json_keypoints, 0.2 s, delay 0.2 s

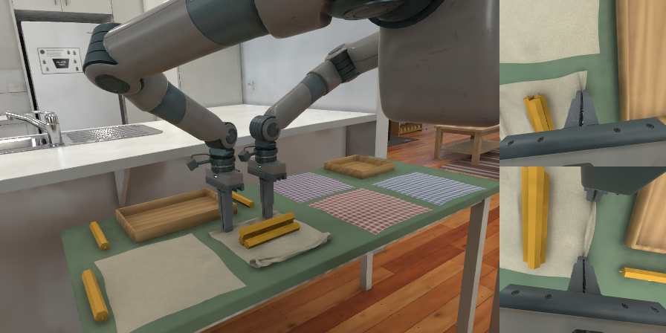R 548 -27 13, 1 1 -100, 100 -9 0, 2. L 562 115 13, 1 0 -100, 99 -10 1, 3. Base. Camera -165 616 413, 75 -61 -25, -64 -77 -5
{"right": {"points": [547.4, -27.3, 133.2, 537.1, -25.5, 13.2, 559.0, -27.6, 13.3]}, "left": {"points": [561.0, 115.2, 133.2, 573.1, 113.4, 13.2, 550.2, 115.8, 13.1]}, "base": [0.0, 0.0, 0.000]}

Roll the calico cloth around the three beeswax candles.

{"right": {"points": [541.7, -27.6, 139.0, 533.4, -26.8, 18.9, 553.3, -28.6, 19.2]}, "left": {"points": [556.0, 115.8, 139.9, 567.5, 114.5, 20.1, 547.6, 116.4, 19.8]}}
